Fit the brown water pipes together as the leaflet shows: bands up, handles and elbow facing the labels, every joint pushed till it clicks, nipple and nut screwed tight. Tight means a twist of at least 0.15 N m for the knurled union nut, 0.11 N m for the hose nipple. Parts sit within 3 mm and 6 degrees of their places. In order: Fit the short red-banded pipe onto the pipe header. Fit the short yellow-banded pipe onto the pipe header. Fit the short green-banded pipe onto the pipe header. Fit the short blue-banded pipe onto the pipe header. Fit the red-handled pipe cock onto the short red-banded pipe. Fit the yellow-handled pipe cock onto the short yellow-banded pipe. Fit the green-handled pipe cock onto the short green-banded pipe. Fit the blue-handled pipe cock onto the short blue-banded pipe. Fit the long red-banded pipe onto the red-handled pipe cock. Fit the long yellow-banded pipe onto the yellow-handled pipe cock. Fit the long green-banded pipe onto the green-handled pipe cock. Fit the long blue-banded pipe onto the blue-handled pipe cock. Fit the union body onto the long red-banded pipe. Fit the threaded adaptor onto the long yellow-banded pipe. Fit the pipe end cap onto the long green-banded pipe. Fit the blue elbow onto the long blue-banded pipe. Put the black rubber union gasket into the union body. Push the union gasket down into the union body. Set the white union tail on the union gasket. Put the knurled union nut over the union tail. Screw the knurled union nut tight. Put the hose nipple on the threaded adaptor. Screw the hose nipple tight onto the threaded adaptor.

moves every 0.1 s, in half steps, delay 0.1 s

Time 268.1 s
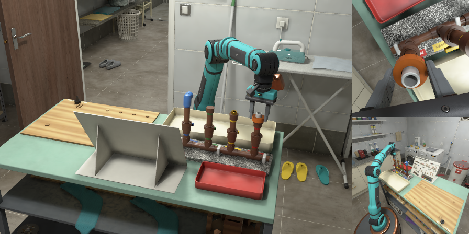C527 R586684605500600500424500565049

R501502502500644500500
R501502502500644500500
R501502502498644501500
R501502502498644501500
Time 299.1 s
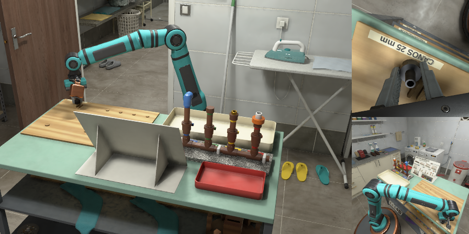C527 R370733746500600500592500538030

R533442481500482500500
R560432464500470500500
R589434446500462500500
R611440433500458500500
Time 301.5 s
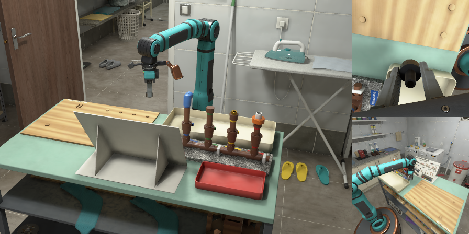C527 R477691679499600501483499598030

R626454416499458498500
R626456416499458498500
R625458415499456498500
R624460413499456498500
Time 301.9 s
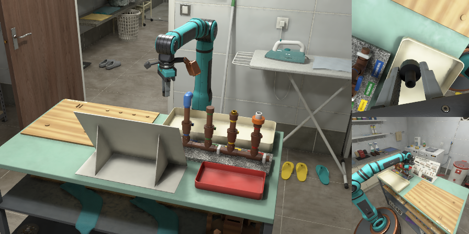C527 R497685666499600501461499592030

R623460411499454498500
R623460411499454498500
R622462409499454498500
R621464407499452498500
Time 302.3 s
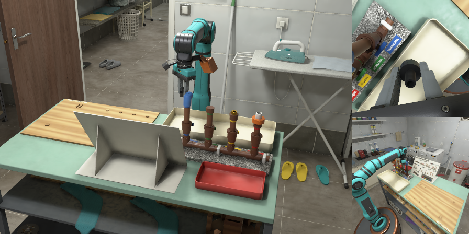C527 R516678652499600500439499579030

R620466406499450498500
R619468404499450498500
R618470402499452498500
R618470402499454498500
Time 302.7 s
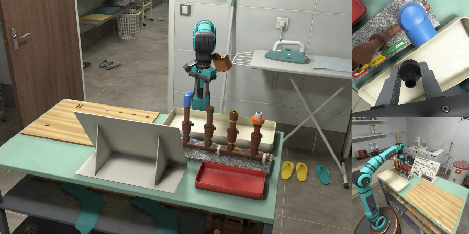C527 R535673637500600500420500560030

R617474400499456498500
R615478404500460500500
R607488410500460500500
R594500421500460500500
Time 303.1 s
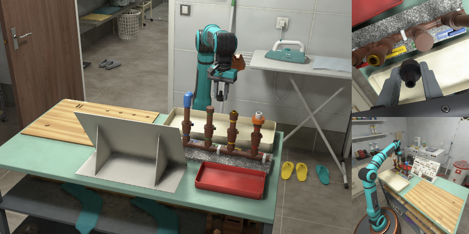C527 R553670621499600501408499540030

R570512443499466498500
R541520467499474498500
R519516488
hold
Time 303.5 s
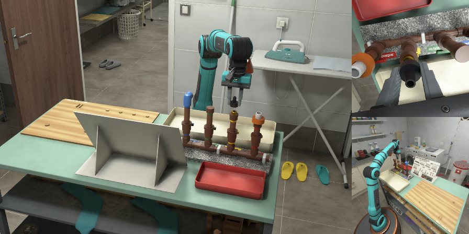C527 R562673613500600501403500524030

hold
hold
R501498502
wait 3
R498496505
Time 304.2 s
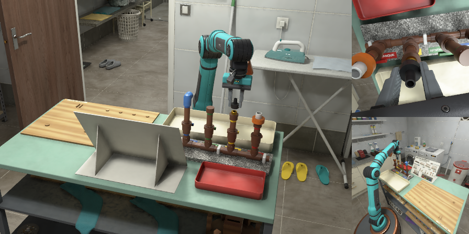C527 R562673613500600500403500523030

hold
hold
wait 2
R500510504
R501522506
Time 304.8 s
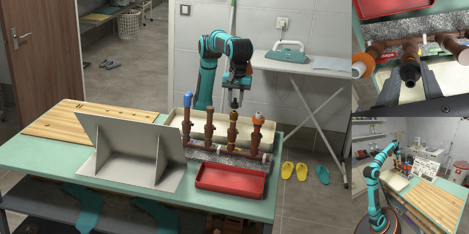C527 R562673613500600500403500523030

R501528506
R500524504
R502520504
R501518502498506501500
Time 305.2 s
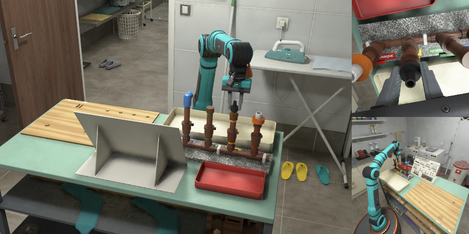C527 R562678614500600500403500523030

R502512504498544501500
R500504504500588500500
R499502503500626500500
R499502503499642498500
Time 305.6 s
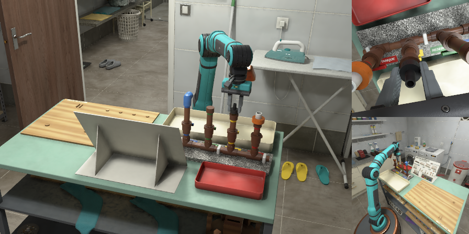C527 R562679614500600500412500548030

R499502503500646500500
R499502503500648500500
R501502502500648500500
R501502502500648500500
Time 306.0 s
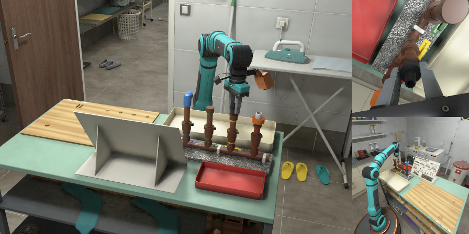C527 R562679614500600500474500597030

R500502504500648500500
R500502504498648501500
R500502504498648501500
R501502502498648501500
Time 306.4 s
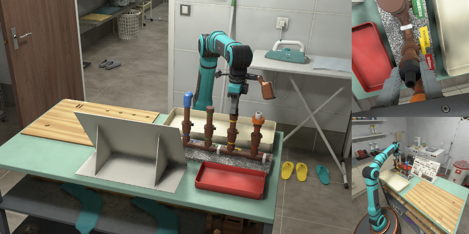C527 R562679614500600500552500585030

R501502502500648500500
R501502502500648500500
R499502503500648500500
R500502504498648501500
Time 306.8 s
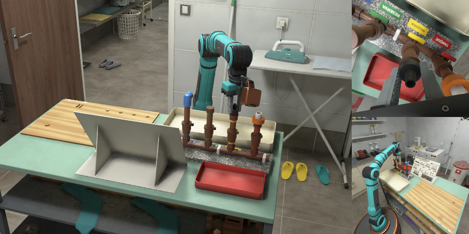C527 R562679614500600500598500520030

R500502504498648501500
R501502502500648500500
R501502502500648500500
R501502502500648500500
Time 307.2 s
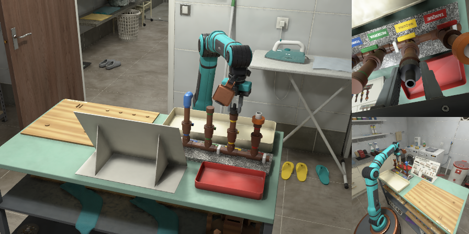C527 R562680614500600500582500443030

R501502502500648500500
R499502503500648500500
R499502503500648500500
R499502503500648500500
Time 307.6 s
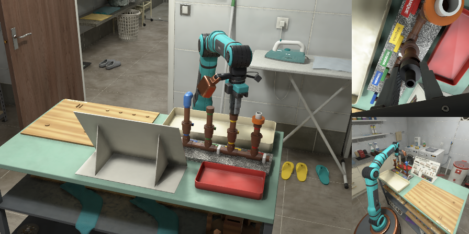C527 R562680614500600500515500401030

R501502502500648500500
R501502502500648500500
R501502502502648499500
R499502503502640499500
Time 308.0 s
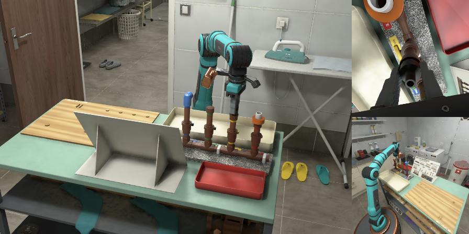C527 R562680614500600499438500421030

R499500503500604500500
hold
R499500503500524500500
hold
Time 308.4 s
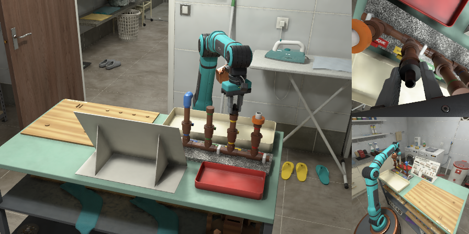C527 R562680614500600500406500465030

hold
hold
R499496503
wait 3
R500496504500500500513
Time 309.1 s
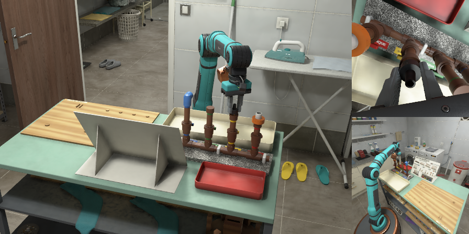C527 R562680614500600500406500466030

hold
hold
hold
R501498502498482501500
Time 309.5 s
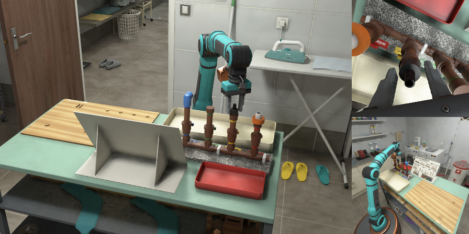C527 R562680614500600500406500466043

R501500502500440500500
R502502504500396500500
R502500504500366500500
R500498504500356500500
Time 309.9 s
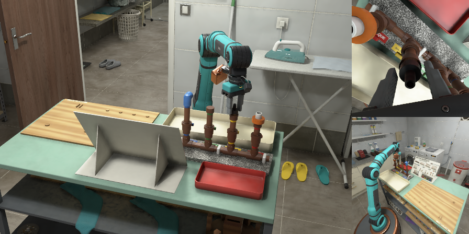C527 R562680614500600500429501429043

R499496503498352501500
R499496503498352501500
R501498502498350501500
R502498504500350500500
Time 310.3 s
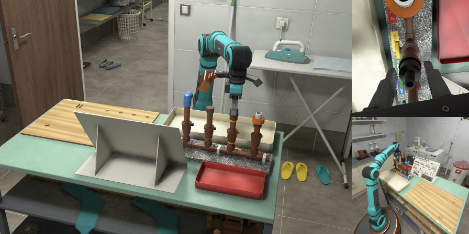C527 R562680614500600500503500400043

R502498504500350500500
R500496504500352500500
R499496503497352499500
R499496503497352499500
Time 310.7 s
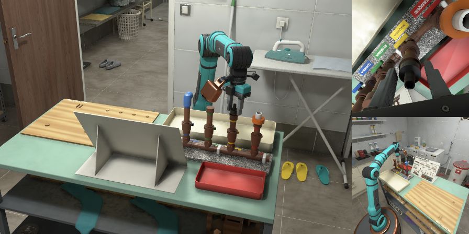C527 R562680614500600501576501435043

R499498503499352498500
R500498504500352500500
R500498504500350500500
R500496504500350500500
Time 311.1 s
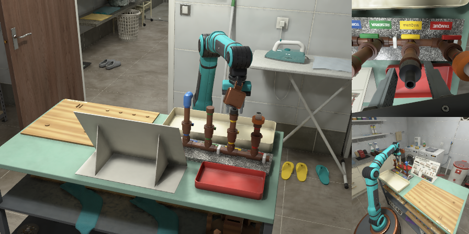C527 R562680614500600500599500512043

R499496503499350498500
R499496503499352498500
R501496502499352498500
R501496502500352500500
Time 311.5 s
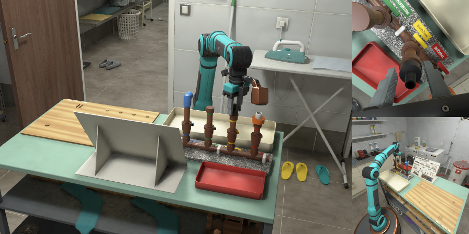C527 R562680614500600500559500581043

R502496504500352500500
R499498503500350500500
R500498504500350500500
R499496503500350500500
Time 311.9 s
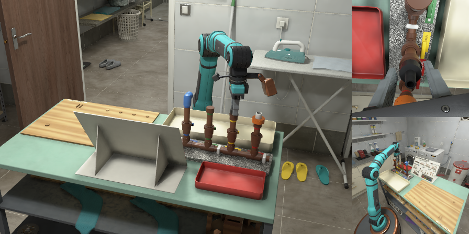C527 R562680614500600499480501598043

R499496503501352502500
R499496503501352502500
R499498503501352502500
R502498504502368499500
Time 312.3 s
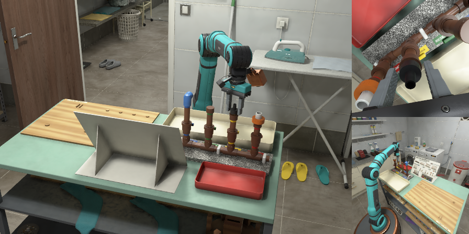C527 R562680614500600499414500552043

R502498504502410499500
hold
hold
R499496503499498503460
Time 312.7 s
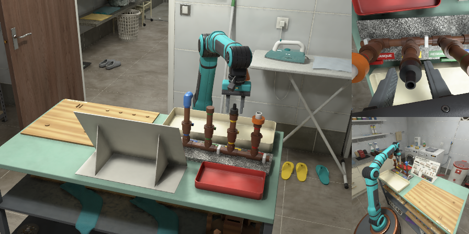C527 R562680614501600500401501515043

R499496503498500501460
R499496503498500501460
R500496504500500500490
R500496504500518500490
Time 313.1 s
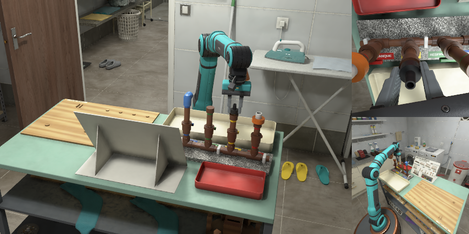C527 R562680614500600500401500514031

R499496503500560500490
R499496503500604500500
R499496503500632500500
R502496504500644500500
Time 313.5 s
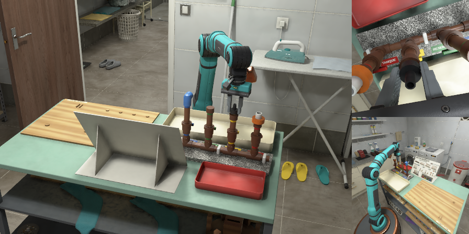C527 R562680614500600500417500555031

R500496504500648500500
R500496504500650500500
R500496504500650500500
R500496504500648500500
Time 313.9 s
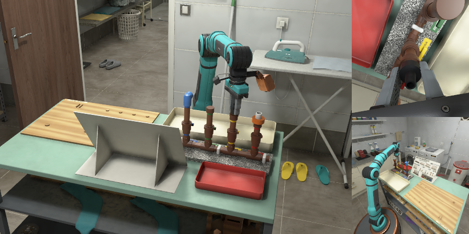C527 R562680614500600500484500599031

R500496504500648500500
R500496504500648500500
R500496504500650500500
R501496502500650500500
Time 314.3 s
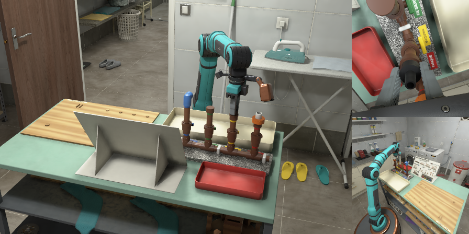C527 R562680614500600500561500579031

R502496504500650500500
R502496504500648500500
R502496504498648501500
R500496504500648500500
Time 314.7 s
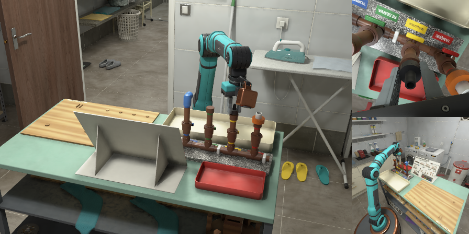C527 R562680614500600500600500508031

R499496503500650500500
R499496503500650500500
R501496502500650500500
R501496502500648500500
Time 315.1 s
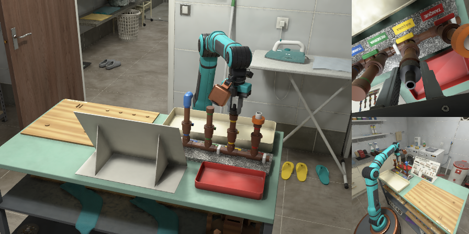C527 R562681614500600500573500432031

R501496502500648500500
R501496502500648500500
R500496504500650500500
R500496504500650500500
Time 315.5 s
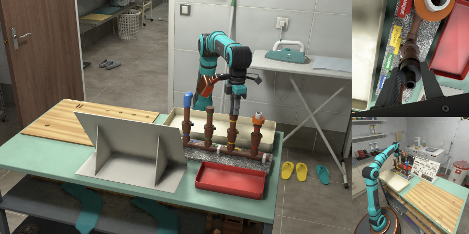C527 R562681614500600500500500400031

R500496504500650500500
R501496502500648500500
R501496502500648500500
R501496502500632500500
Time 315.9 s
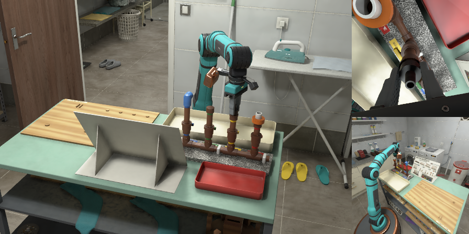C527 R562681614500600500426500433031

R499496503500590500500
hold
hold
hold
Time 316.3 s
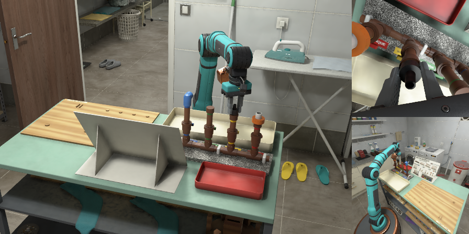C527 R562681614500600500406500466031

hold
R500496504500500500512
hold
R501496502500498500500
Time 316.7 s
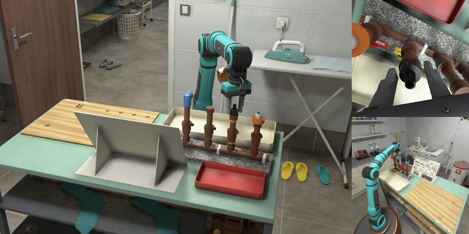C527 R562681614500600500406500466043

R501498502500464500500
R501498502500418500500
R500498504500378500500
R500496504500358500500
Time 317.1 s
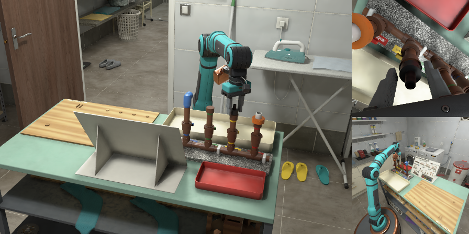C527 R562681614500600500422500437043

R500496504500352500500
R501496502498352501500
R501498502498352501500
R499498503498352501500
